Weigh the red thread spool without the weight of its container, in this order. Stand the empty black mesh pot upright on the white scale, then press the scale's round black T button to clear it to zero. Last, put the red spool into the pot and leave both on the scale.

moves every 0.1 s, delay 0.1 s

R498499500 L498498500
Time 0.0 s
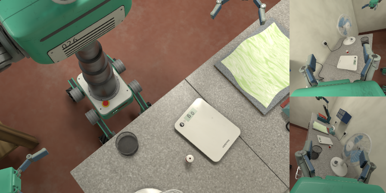C572 R437681253596507527528465411116e388608287 L564662358473519406408525531116e568691483

L493502496501500500500
L485509489503500500500
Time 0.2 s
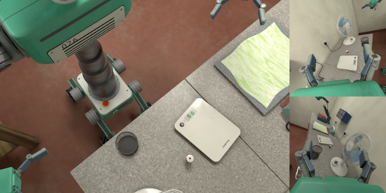C572 R437681253596507527528465411116e388608287 L564662358473519406408525531116e568691483

L475517481506501499500
L468522475508501499500
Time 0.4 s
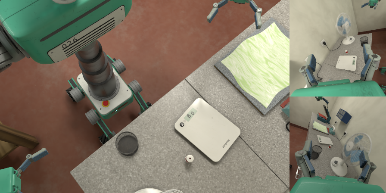C572 R437681253596507527528465411116e388608287 L561665355473522406408524532116e568690482

L464525471509501499500
L463525471509501499500
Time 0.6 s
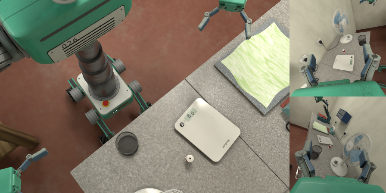C572 R437681253596507527528465411116e388608287 L554670349472527408409522534116e571684480

L469520477508501499500
L479513486505500500500
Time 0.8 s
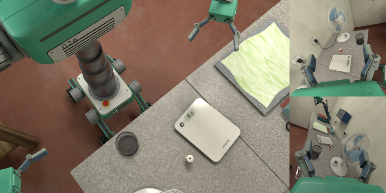C572 R437681253596507527528465411116e388608287 L547675343472533410409521536116e574677475

L488507492503500500500
R499498502 L491505494502500500500
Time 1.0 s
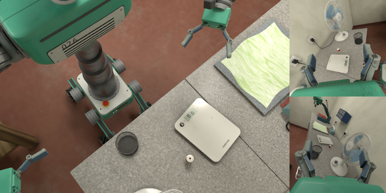C572 R436681253596507527528465411116e388608287 L544678340472536411409519537116e575672471

L491505494502500500500
L490505494503500499500
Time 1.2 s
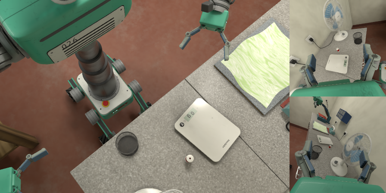C572 R436681253596507527528465411116e388608287 L542679339471538412409519537116e576669469

L486505492503502499500e501473485
L486505492502502500500e494454487
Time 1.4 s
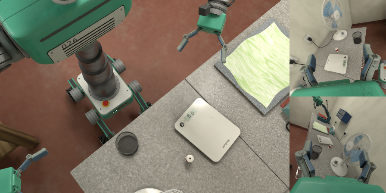C572 R437681253596507527528465411116e388608287 L541681338471540413409518538116e577667467

L487508490503500500500e485432482
L483512486505499499500e477415469
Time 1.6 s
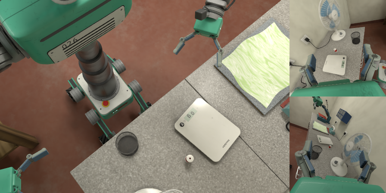C572 R437681253596507527528465411116e388608287 L538682336470541414410517540116e576658465

L477517482507500499500
L472520478508500499500
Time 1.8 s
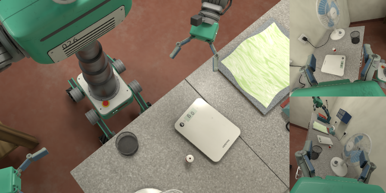C572 R437681253596507527528465411116e388608287 L534685332471544415410516540116e572642459

L468523474508500499500e463434427
L465525472509501499500e468455424
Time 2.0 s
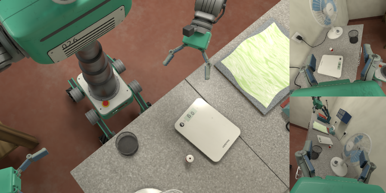C572 R437681253596507527528465411116e388608287 L529690328471549418410514541116e564624447

L464526472509501499500e474474426
L464525472509501499500e477485430
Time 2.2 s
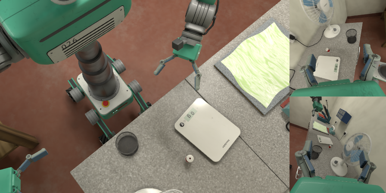C572 R436681253596507527528465411116e388608287 L522695321470555422410512542116e557614431

L464526472509501499500e478493433
L463526473509502500500e478500437
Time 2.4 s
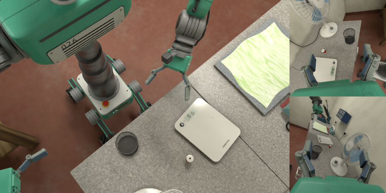C572 R436681253596507527528465411116e388608287 L515701315471560426410510543116e552610417

L464525473509502500500e478505441
L464525473510501500500e478509445
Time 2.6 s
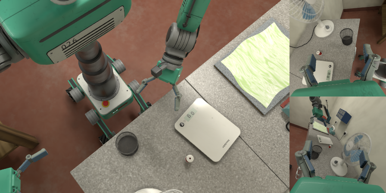C572 R436681253596507527528465411116e388608287 L508707309470565430411507545116e547609404

L464525472510501500500
L465524474509502500500
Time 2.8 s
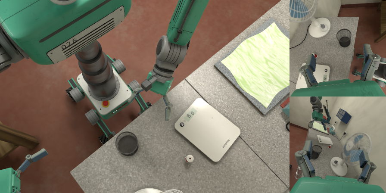C572 R436681253596507527528465411116e388607287 L501712303470570435411504545116e542610393

L467522476507502500500
L473518481504501500500
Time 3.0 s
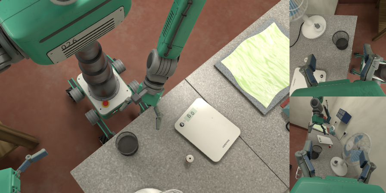C572 R436681252596507527528465411116e388608287 L494718297470574440412502547116e536613382

L480513486502500500500
L489506492
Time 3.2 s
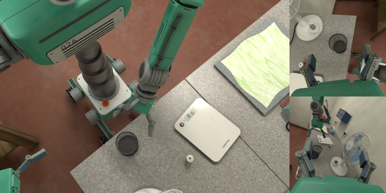C572 R436681252596507527528465411116e388607287 L488722293470576442412500547116e530615375

L495501498
hold
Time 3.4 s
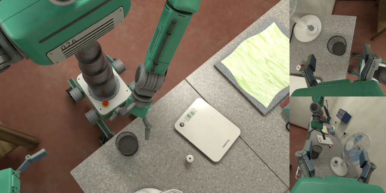C572 R436681252596507527528465411116e389607287 L486723291470576443412500547116e527616372

hold
hold
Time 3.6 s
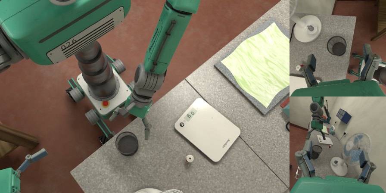C572 R436681253596507527528465411116e389607287 L486723291470576443412500547116e527616371

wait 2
L501497502
L501497503
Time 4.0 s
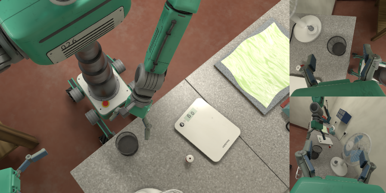C572 R436681253596507527528465411116e389607287 L486723291470576442412500547116e527616371

hold
hold
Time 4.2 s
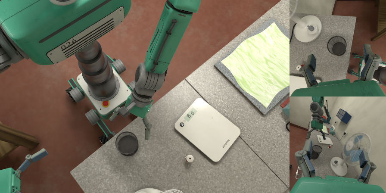C572 R436681253596507527528465411116e389607287 L486723292470576442412500547116e528616372

hold
L498510496
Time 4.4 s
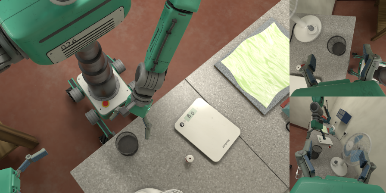C572 R436681253596507527528465411116e389607287 L486723292470576442412500547116e528616372

L495522490
L493533485
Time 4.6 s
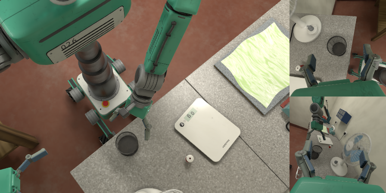C572 R436681253596507527528465411116e389607287 L486725290470576443412500547116e527617371

L493536482
L493535484
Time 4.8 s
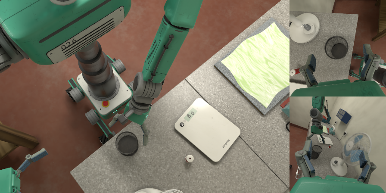C572 R436681253596507527528465411116e389607287 L484733287469576443412500547116e526622365

L494530487
L496522491
